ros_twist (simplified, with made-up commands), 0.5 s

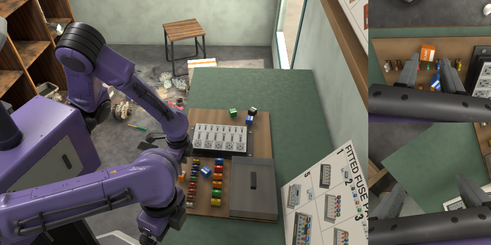R 489 2 293, 0 0 -100, 0 100 0, 94. L 335 307 87, 0 1 -100, -14 99 1, 40. Base. Camera 701 -223 905, -39 61 -69, 88 47 -7

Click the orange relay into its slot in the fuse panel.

right_twist: {linear: {x: 0.000, y: 0.000, z: 0.000}, angular: {x: 0.00, y: 0.00, z: 0.00}}
right_gripper: {position: 0.094}
left_twist: {linear: {x: -0.002, y: -0.003, z: -0.017}, angular: {x: 0.01, y: 0.01, z: 0.02}}
left_gripper: {position: 0.040}
cmd_vel: {linear: {x: 0.000, y: 0.000}, angular: {z: 0.000}}
